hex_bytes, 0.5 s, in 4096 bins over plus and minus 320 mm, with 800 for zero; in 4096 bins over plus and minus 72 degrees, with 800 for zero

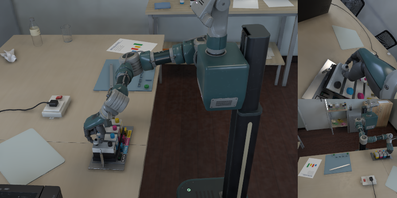R -263 911 1028, -2 100 2, -99 -2 10, 11, tips 15 27 124, 16 63 126, 6 45 63, -10 43 56, -22 42 51. Base. Camera 1768, -3 57 82, 100 5 0

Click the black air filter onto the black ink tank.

800800800800800800D8A7FE7C080D7F684880F8017FF8048017FD8077FE804807800800800
